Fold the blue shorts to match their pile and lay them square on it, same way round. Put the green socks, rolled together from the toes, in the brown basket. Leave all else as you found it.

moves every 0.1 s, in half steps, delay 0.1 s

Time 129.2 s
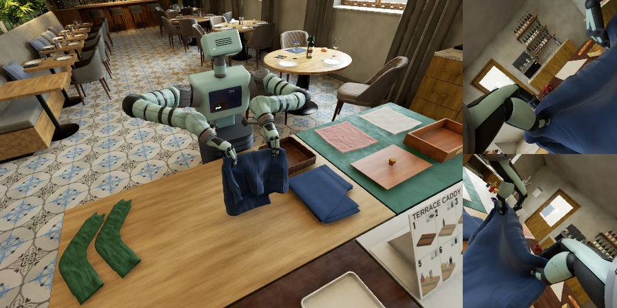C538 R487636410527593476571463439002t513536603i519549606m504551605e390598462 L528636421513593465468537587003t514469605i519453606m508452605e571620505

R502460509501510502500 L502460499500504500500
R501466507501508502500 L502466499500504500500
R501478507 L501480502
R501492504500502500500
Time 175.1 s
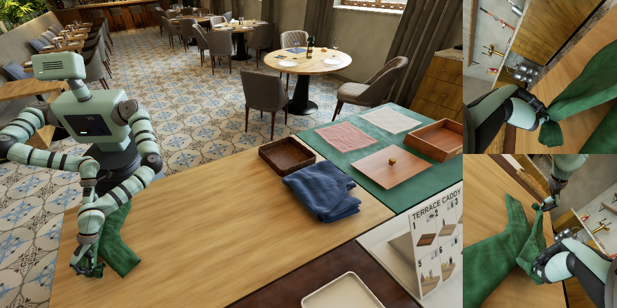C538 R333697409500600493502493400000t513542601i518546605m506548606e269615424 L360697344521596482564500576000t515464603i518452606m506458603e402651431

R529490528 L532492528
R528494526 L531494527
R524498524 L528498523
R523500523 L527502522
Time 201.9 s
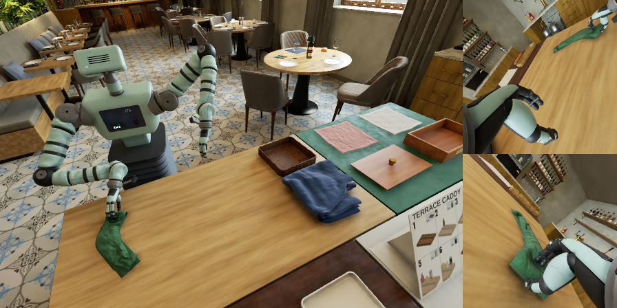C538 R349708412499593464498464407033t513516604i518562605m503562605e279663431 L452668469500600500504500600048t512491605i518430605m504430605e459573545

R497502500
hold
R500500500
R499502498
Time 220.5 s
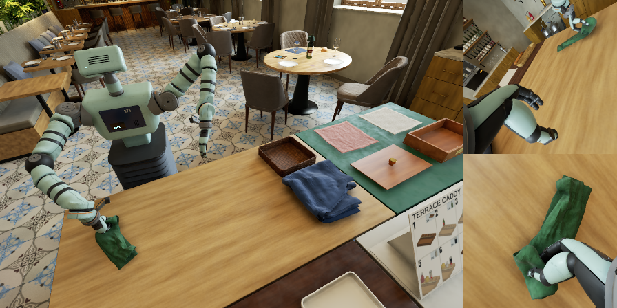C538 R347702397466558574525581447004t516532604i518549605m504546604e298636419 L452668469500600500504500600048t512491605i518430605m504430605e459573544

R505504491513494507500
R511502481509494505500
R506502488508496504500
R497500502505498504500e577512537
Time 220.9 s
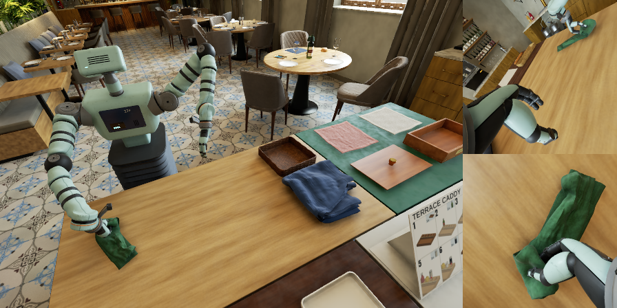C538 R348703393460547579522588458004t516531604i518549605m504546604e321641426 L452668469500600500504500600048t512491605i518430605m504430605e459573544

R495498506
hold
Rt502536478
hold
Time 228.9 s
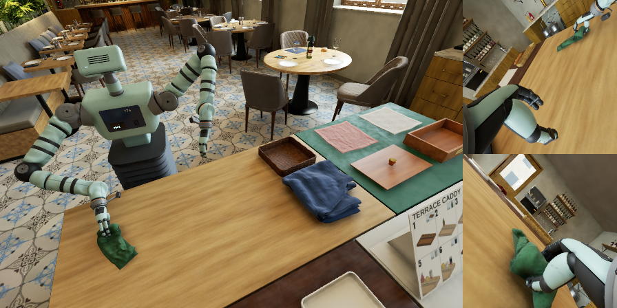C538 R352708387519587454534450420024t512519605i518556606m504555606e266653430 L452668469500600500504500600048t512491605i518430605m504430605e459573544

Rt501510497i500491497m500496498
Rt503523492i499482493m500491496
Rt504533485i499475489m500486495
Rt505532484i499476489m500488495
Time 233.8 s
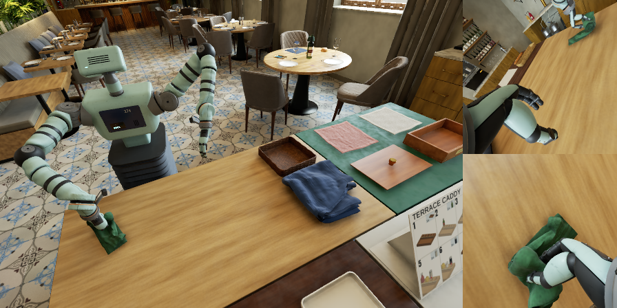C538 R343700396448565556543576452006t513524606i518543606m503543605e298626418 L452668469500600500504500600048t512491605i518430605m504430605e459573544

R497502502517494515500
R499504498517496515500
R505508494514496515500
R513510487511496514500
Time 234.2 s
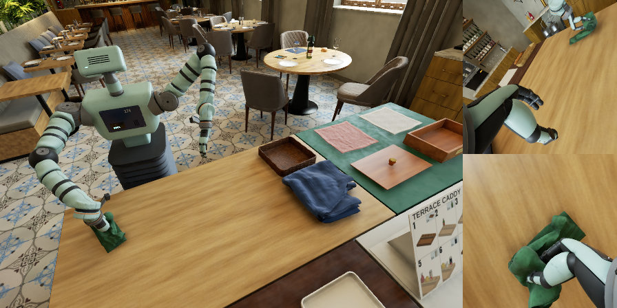C538 R343701396440553561537585463006t513524606i518543606m503543605e306630419 L452668469500600500504500600048t512491605i518430605m504430605e459573544

R511508491509498511500
hold
R497498502501498502500
hold
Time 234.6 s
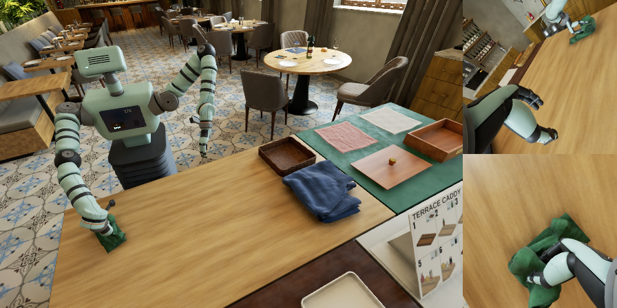C538 R345703394436544563531590469006t513524606i518542606m503542605e321638425 L453668469500600500504500600048t512491605i518430605m504430605e459573544

hold
hold
hold
hold
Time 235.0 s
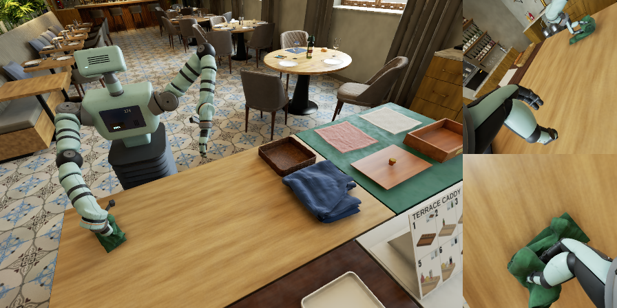C538 R345703394435543563531590469006t513524606i518542606m503542605e322638426 L452668469500600500504500600048t512491605i518430605m504430605e459573544

hold
R496496505
hold
hold
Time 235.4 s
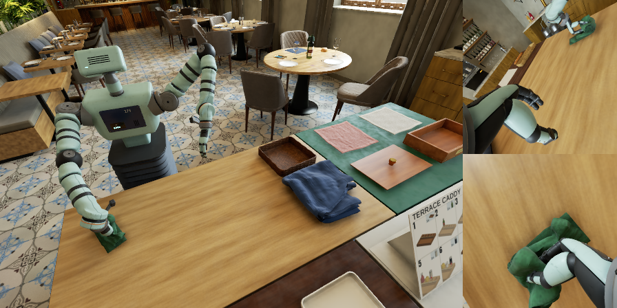C538 R345703394435544563531590469006t513524606i518542606m503542605e321638426 L452668469500600500504500600048t512491605i518430605m504430605e459573544

hold
R503498498496502495500
R508500491491502489500
R511500489490500487500
R511500489489500489500e489500496
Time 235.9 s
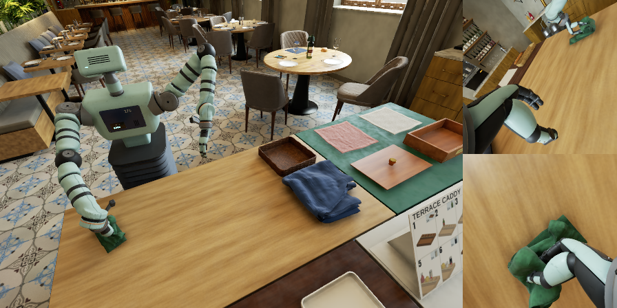C538 R347704393438548562534588466006t513524606i518542606m503542605e320637425 L452668469500600500504500600048t512491605i518430605m504430605e459573544

R510500490489500489500e485500494
R510500490487500487500t505544477
R508498491484500482500t503535485i498482490m501492495
R506498495480500478500t501521494i499493496m500498498
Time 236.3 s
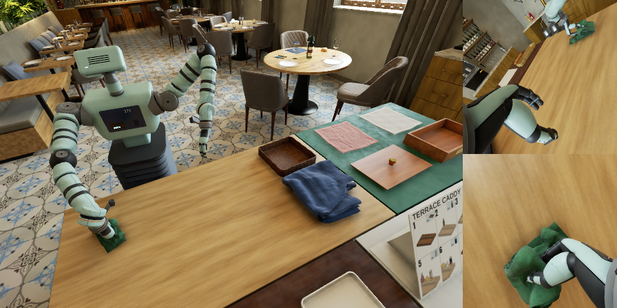C538 R350705389442558557542581459006t513524606i518543606m503543605e317636423 L452668469500600500504500600048t512491605i518430605m504430605e459573545

R504494495480500478500t499504499i500510501m500509500
R504492495482500481500t499507499i500503500m500503500
R503492498481500479500t499502498i500506498m500507499
R503494498478500479500t499504498i500500498m500502499
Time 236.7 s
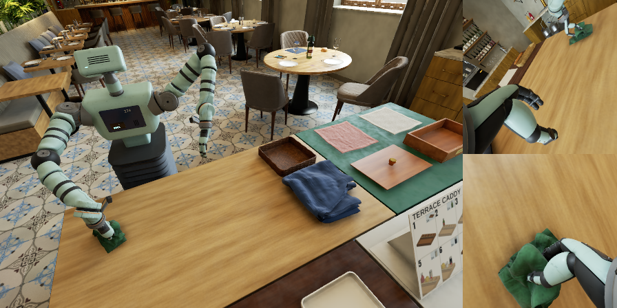C538 R352705387454576546555565447012t513526606i518551607m503550606e301630419 L452668469500600500504500600048t512491605i518430605m504430605e459573544

R505494496481502479500t499498498i500506497m500507499
R504494495484500482500t500499499i500503499m500504500
R502496496486500485500t500493499i499508498m500509499
R502496496490500487500t500493500i499506500m500504500
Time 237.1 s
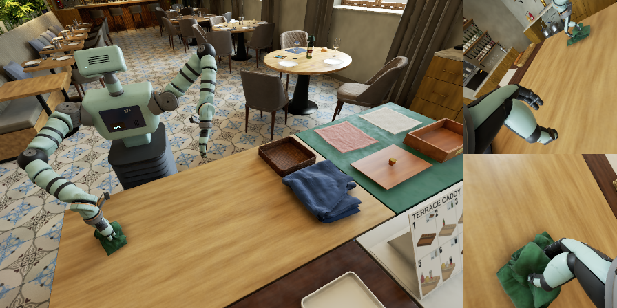C538 R354704386464587535562550440019t512525604i518556604m503556605e294629418 L452668469500600500504500600048t512491605i518430605m504430605e459573544

R505496496491500489500t500487500i499511500m500507501
R505496496490500490500t500494501i500504502m500503501
R505496496491500492500t500492500i501505501m500507500
R504496495494500492500t500498501i501500501m500503500
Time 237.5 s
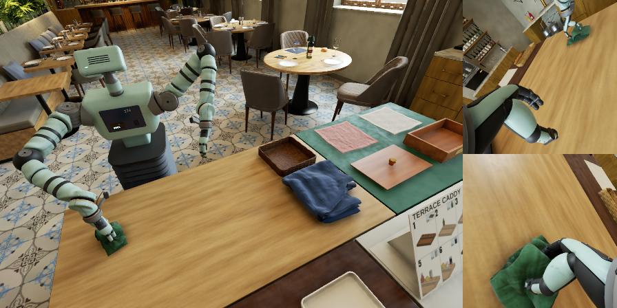C538 R355704384472592528566540436038t512514604i517566604m503563606e290629418 L452668469500600500504500600048t512491605i518430605m504430605e459573544

R502488496494500492500t500496500i500503500m500504500
R499476498492500493500i500502500
R498470501491500492500i500503500m500503500
R497470502490502490500t501498500
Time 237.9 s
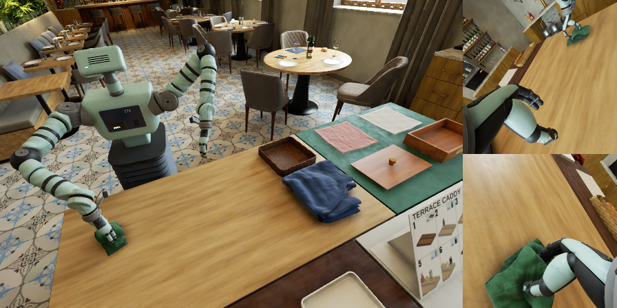C538 R356701383478595522568532434046t512510604i518569605m503568605e286627418 L452668469500600500504500600048t512491605i518430605m504430605e459573544

R495472504487500487500m500502500
R492472506486500485500t500498500i500502500m500502500
R490474510486500485500
R489478511486500485500t500498500m500502500
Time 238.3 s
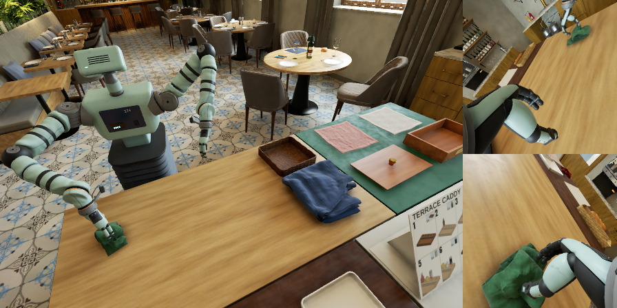C538 R356696383486598514570520431049t513509604i518570605m503570605e280625418 L452668469500600500504500600048t512491605i518430605m504430605e459573544

R487480510489500486500i500501500
R490484510490500487500e472494506
R493490508
hold
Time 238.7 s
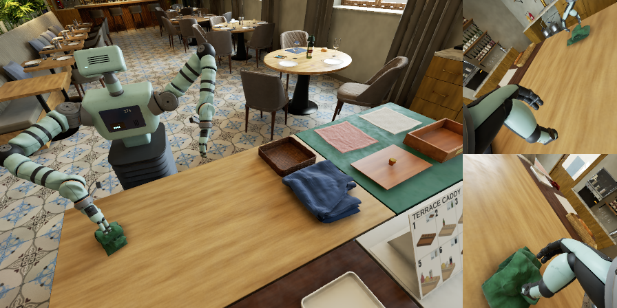C538 R354693385496600504571506430053t513507604i518572605m503572605e272623420 L452668469500600500504500600048t512491605i518430605m504430605e459573544

R498498501500500500500
hold
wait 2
R492498506496500495500t500498500i500502500m500502500
R489498511491502492500
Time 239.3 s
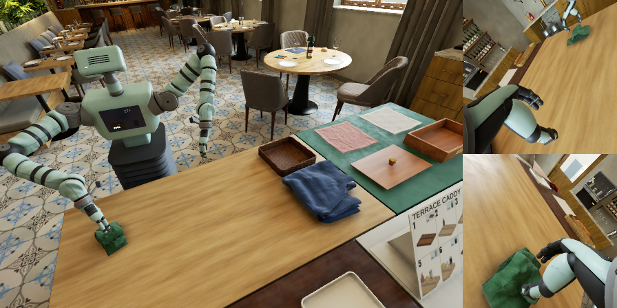C538 R354692385497600504571505430053t513507604i518572605m503572605e271623420 L452668469500600500504500600048t512491605i518430605m504430605e459573544

R487500513489504489500t500496500i500503500m500503500
R487500513489504489500t500498500
R489502511486502488500t500496500i500504500m500504500
R489504511485502487500t500498500i500502500m500502500
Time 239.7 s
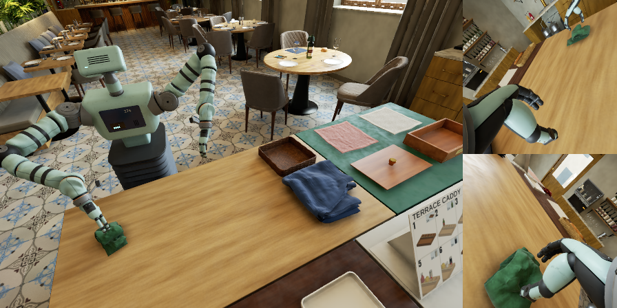C538 R352693387505600495570493429059t513504604i518575605m503575605e264628423 L452668469500600500504500600048t512491605i518430605m504430605e459573544

R491506512486504485500t500495500i500505500m500505500
R492506509486504485500t500497500i500502500m500502500
R492510506483504485500t500494500i500505500m500505500
R495516506483504485500t500498500i500502500m500502500
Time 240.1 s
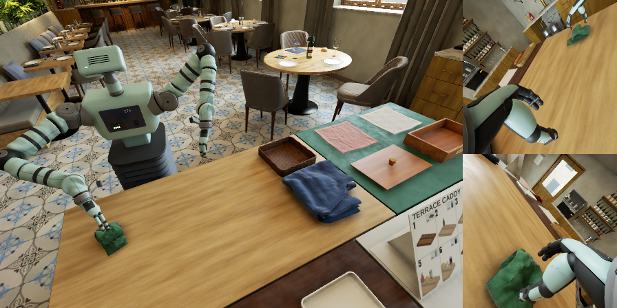C538 R351694389514598485567480428067t513500604i518579605m503579605e259634426 L452668469500600500504500600048t512491605i518430605m504430605e459573544

R496522505485504487500t500495500i500505500m500505500
R498526504486504488500t500498500i500503500m500503500
R498528504490504490500t500497500i500503500m500504500
R500526503494502492500
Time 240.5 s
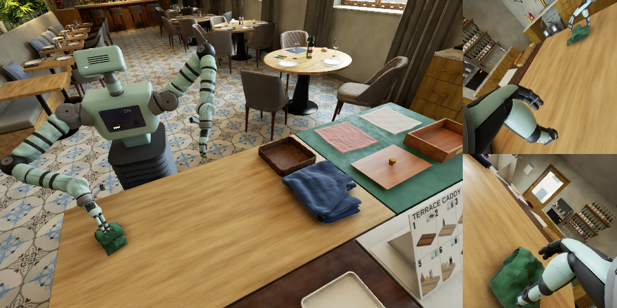C538 R350699389523594473562465430077t512494604i518585605m503584606e255645431 L452668469500600500504500600048t512491605i518430605m504430605e459573544

R498524501e503520508
R498522501t500502500i500498500m500498500
R500514500497500500500t500506502i500497501m500498500
Rt501518502i499490502m501494500
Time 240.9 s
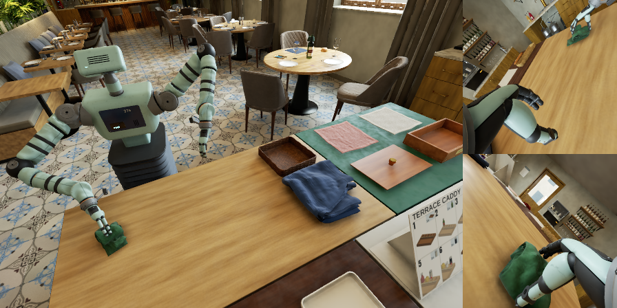C538 R350706389526592471560461430078t512494605i518584606m503585605e256652434 L452668469500600500504500600048t512491605i518430605m504430605e459573544

R500498500499500498500t501532500i499481502m501489500
R500498500498500497500t502539496i499475501m500487500
R500498500t502531492i500479498m500488499
R500500500499500498500t502522490i500483496m500485498
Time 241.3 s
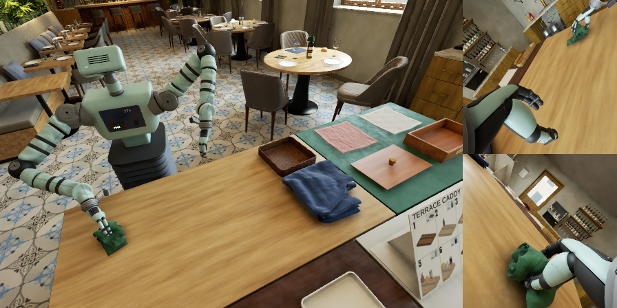C538 R351706389527591469559459431035t513523606i517567608m504575606e256653434 L452668469500600500504500600048t512491605i518430605m504430605e459573544

R502500499499500498500t501504497i500493497m500493499
R500498500496500498500t499493501i500496498m500493500
R500498500t499480503i500506499m500502501
R500498500498500497500t499485503i500503500m500498501
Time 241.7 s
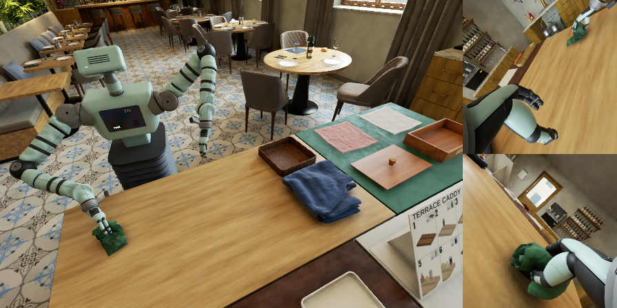C538 R351706388528590468559457431018t514531602i517559606m504563605e256654435 L452668469500600500504500600048t512491605i518430605m504430605e459573544

R500498500t499482501i501508499m500504500
R500500500499500498500t499492500i500502500m499500500
R500500500497500500500t500495500i500504500m500504500
R500498500496500498500t500502500i500499500m501500500
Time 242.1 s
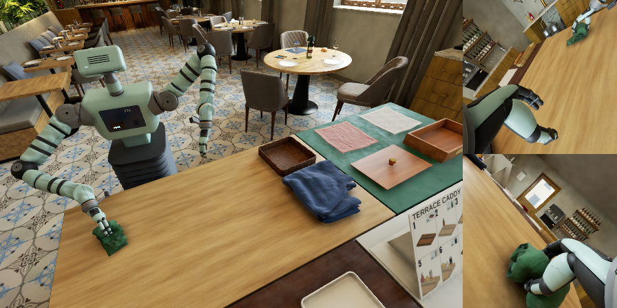C538 R351707388529590467558455432041t512512604i518565605m503565605e256655435 L452668469500600500504500600048t512491605i518430605m504430605e459573544

R500498500i500499500m501500500
R500498500498500497500t500504500i500497500m500497500
R502498499t501507500i500496500
R502500499499500498500t502520496i500488498m500493499
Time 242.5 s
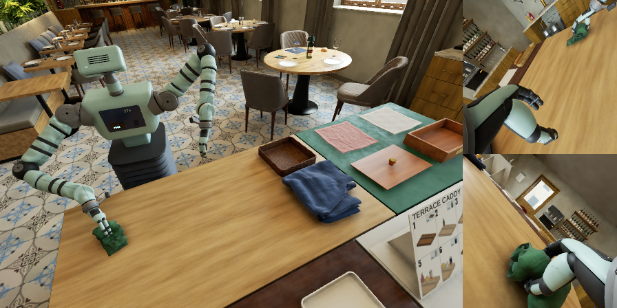C538 R352707387531588464558453433038t513514605i518564605m504564605e256657436 L452668469500600500504500600048t512491605i518430605m504430605e459573544

R500500500498500497500t503533489i499479494m500489497
R500498500t503535485i499476492m500486496
R500498500497500500500t503525488m500488496
R500498500496500498500i500481493
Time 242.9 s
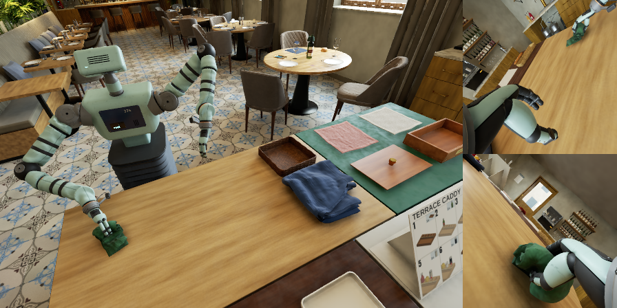C538 R352707387532587464557452433013t514531601i517555604m504557604e256658437 L452668469500600500504500600048t512491605i518430605m504430605e459573544

R500500500t503525488i500480493m500489497
R500500500499500498500t503526487i500479492m500489497
R500498500499500498500t504528485i500478491m501488496
R500498500498500497500t504528486m501488496
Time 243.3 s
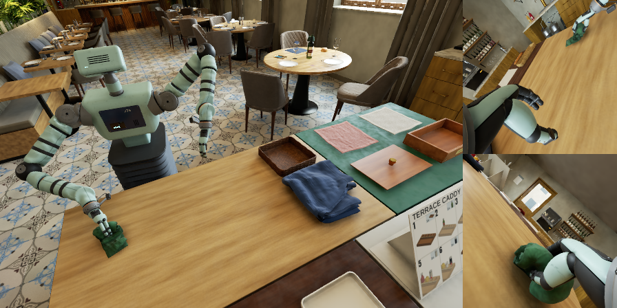C538 R352708387533586462556450435011t513530602i515554604m503554604e256660438 L452668469500600500504500600048t512491605i518430605m504430605e459573544

Rt503526487i499480492
R500498500t501525488i493485494m500489496
Rt500522491i494487496m500491497
Rt503530484i497480491m500487495
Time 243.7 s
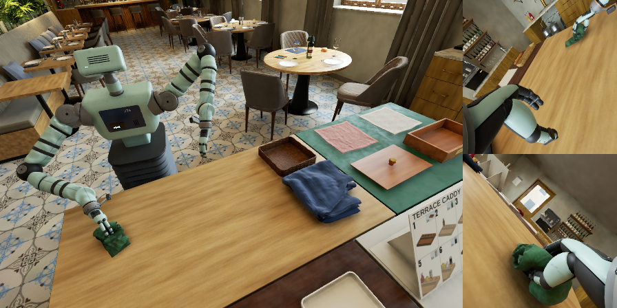C538 R353708386534586461556448435011t514529603i520552604m504554605e256661438 L452668469500600500504500600048t512491605i518430605m504430605e459573544

Rt504532483i497477490
Rt504533482i498477489m501486494
hold
Rt505534482i498477489
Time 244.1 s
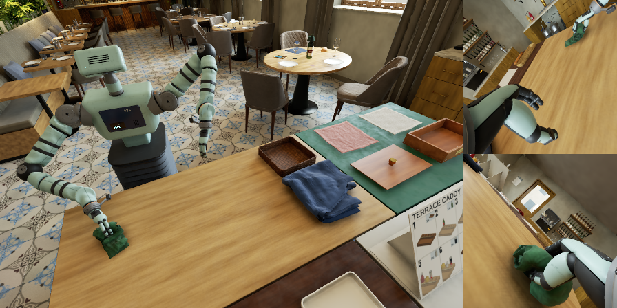C538 R353708386534586461556448435011t513529603i518551605m503553605e256661438 L452668469500600500504500600048t512491605i518430605m504430605e459573544

hold
Rt504534481m499486494
Rm499485494
hold
Rt505534481i498476489
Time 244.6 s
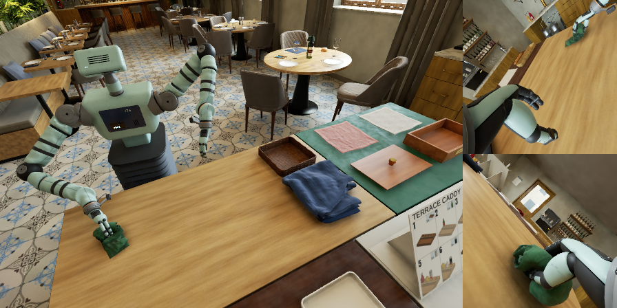C538 R353708386534586461556448435010t513529604i518551605m503553605e256661438 L452668469500600500504500600048t512491605i518430605m504430605e459573544

hold
Ri498476488
Ri498476488
R498496501502500503500t505535480
R497492502509500508500
R497490502513500513500
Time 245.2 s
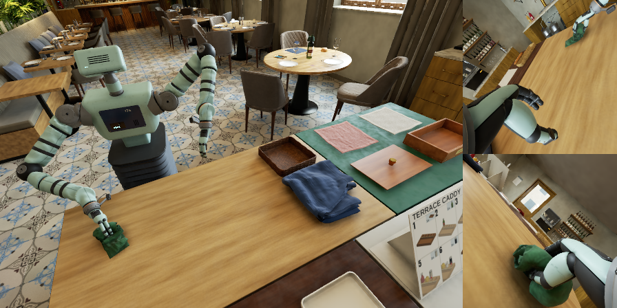C538 R353707386533586462556449435010t513529604i518551605m502552605e257660438 L452668469500600500504500600048t512491605i518430605m504430605e459573544

R495490504514500515500
R496488505515500513500m502485494
R495486504518498514500t505536480i499476488
R495486504518498516500
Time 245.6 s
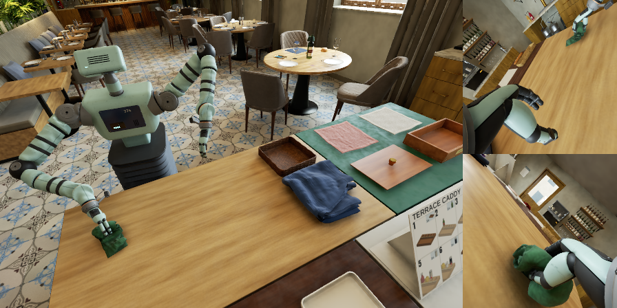C538 R352706387524593471561462430010t513528604i518550605m503552605e258652432 L452668469500600500504500600048t512491605i518430605m504430605e459573544

R496486505518500516500i499476488e521442468
R496488505521500517500e523442472
R495488504522498518500t505538479
R495490504520498520500
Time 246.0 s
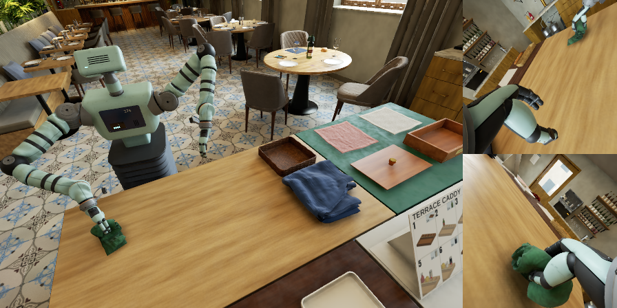C538 R351704388511598487565483426010t513527604i517548605m505550605e263637425 L452668469500600500504500600048t512491605i518430605m504430605e459573545

R495490504520500520500
R495490506522500518500
R495490506522500518500m499487493
R495490506523500520500
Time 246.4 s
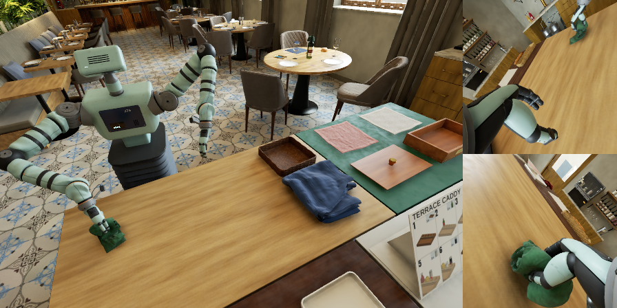C538 R349703389499600500567501425010t513527605i517548604m505550605e267630422 L452668469500600500504500600048t512491605i518430605m504430605e459573545

R494492505522498521500
R495492506522498521500m500487494
R495492506523500520500
R495494506523500520500t506540478m501488495
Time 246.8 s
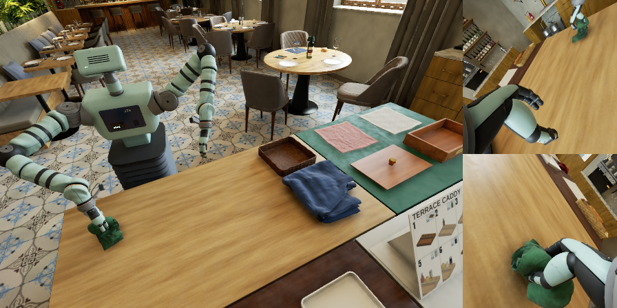C538 R348702391483597517566523428009t513526605i517547604m503549604e274624420 L452668469500600500504500600048t512491605i518430605m504430605e459573545

R493496508523500520500
R493496508522500521500i499478489
R493498508522500521500
R495498506520500520500
